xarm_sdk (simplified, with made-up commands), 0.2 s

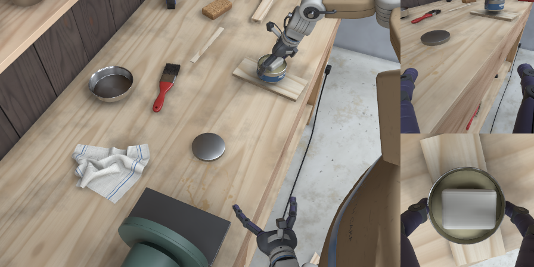R 427 -602 69, 31 -13 -94, -41 -91 0, 87, tips 0 -53 146, 0 51 146. L 274 -104 68, 52 -81 -26, -84 -54 0, 126, tips 0 74 146, 0 -74 147. Camera 189 398 1019, 28 -54 -79, -90 -43 -3
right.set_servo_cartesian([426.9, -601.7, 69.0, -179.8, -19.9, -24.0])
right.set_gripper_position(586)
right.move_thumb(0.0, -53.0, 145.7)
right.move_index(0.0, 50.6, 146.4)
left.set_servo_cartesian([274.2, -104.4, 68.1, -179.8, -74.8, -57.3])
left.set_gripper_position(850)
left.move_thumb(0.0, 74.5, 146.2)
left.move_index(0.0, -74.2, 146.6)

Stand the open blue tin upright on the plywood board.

right.set_servo_cartesian([426.1, -601.7, 61.6, -179.8, -19.9, -24.0])
right.set_gripper_position(487)
right.move_thumb(0.0, 3.1, 129.1)
right.move_index(0.0, -23.6, 109.3)
left.set_servo_cartesian([274.1, -104.3, 68.1, -179.7, -74.8, -57.3])
left.move_thumb(0.0, 74.4, 146.3)
left.move_index(0.0, -74.1, 146.7)
